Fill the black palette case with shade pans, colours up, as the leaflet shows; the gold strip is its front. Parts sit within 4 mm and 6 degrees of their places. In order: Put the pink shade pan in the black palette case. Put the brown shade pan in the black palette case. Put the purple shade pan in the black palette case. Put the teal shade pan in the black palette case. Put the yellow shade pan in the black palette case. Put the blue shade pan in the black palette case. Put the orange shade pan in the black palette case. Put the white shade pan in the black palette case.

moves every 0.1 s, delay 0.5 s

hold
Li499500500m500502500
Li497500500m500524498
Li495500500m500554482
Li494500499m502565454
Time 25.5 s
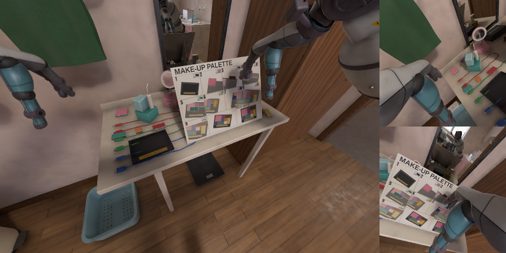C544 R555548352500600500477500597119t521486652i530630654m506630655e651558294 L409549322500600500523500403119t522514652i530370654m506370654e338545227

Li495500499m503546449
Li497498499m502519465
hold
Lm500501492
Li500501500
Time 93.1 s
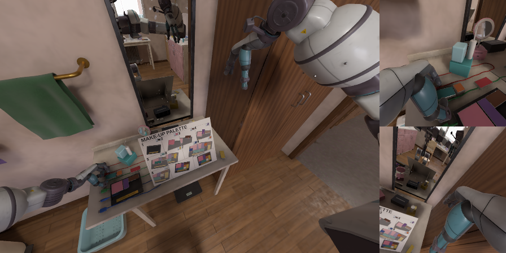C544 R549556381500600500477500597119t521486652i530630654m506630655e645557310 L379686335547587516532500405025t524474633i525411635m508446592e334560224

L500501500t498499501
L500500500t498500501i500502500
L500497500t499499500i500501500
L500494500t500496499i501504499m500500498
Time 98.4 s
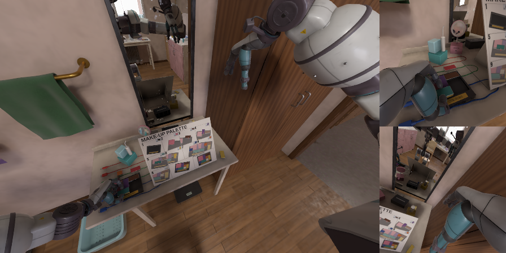C544 R549556381500600500477500597119t521486652i530630654m506630655e645557311 L410683312545587519537501407011t525465634i526422635m509445579e334562216

hold
L500500500
L501499499t500491496i501506497
Lt500497499i500502499
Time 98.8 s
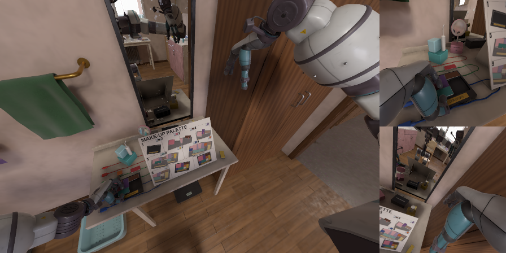C544 R549556381500600500477500597119t521486652i530630654m506630655e645557311 L409684313545587519537500407012t525466634i526422635m509444579e334563217

Lt500501500i500500499
Li500499500
Lt501502500
Lt500503500i499496500m500501503
Lt500502500i499496500m500502508
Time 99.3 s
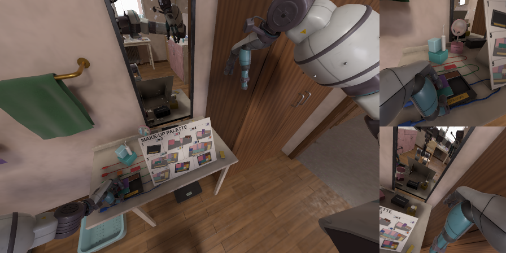C544 R549556381500600500477500597119t521486652i530630654m506630655e645557311 L409684313545587519538501407012t524465634i526422636m509444579e334563216

Lt500500499m500502509
Lm500501509
Lt500499500m500500506
Lm500499504
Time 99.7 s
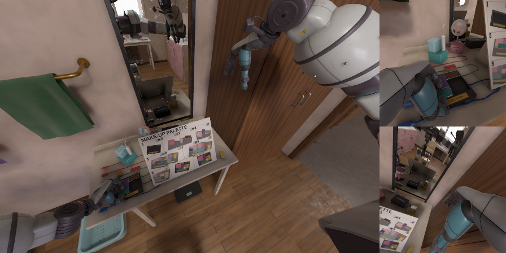C544 R549556381500600500477500597119t521486652i530630654m506630655e645557311 L410684312545587519537501407014t524466634i526421636m509444579e334563216

hold
Lt500499500
hold
hold
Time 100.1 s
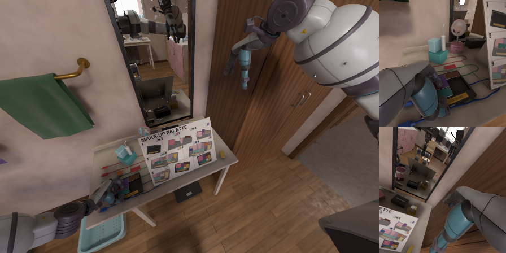C544 R549556381500600500477500597119t521486652i530630654m506630655e645557311 L410684312545587519537501407016t525468633i526417636m509446588e334563216

Rm500499500
Ri497500500m500482500
Ri494500500m500450485
Ri493500499m502434457
Ri495500499m503449443
Rm503478458
hold
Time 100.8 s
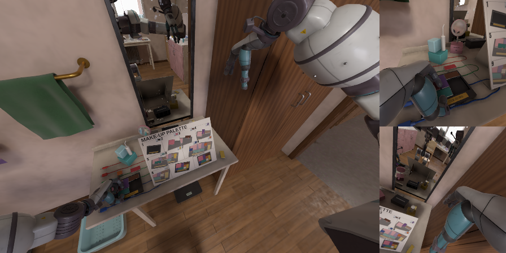C544 R549556381500600500477500597119t521486652i530630654m506630654e645557311 L410684312545587519537501407015t524467634i526417636m509445592e334563216

Rm500499495
hold
hold
Rm500500499
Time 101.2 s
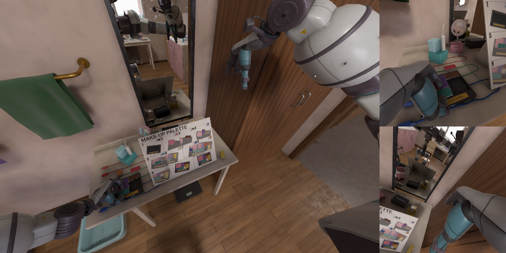C544 R549556381500600500477500597088t521486652i523629653m508560612e645557311 L410684312545587519537501407015t524467634i526417636m509445592e334563216

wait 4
R501508499t500502501i500491502 L499493500
R502517497t500506501i500487502 L498485499500501501500e498489494
R503530495t500509501i500486501 L495474499500501502500e497483488
R505539494499500500500t500511501i500489500 L490466499499502503500t500501500i500498500e496478479
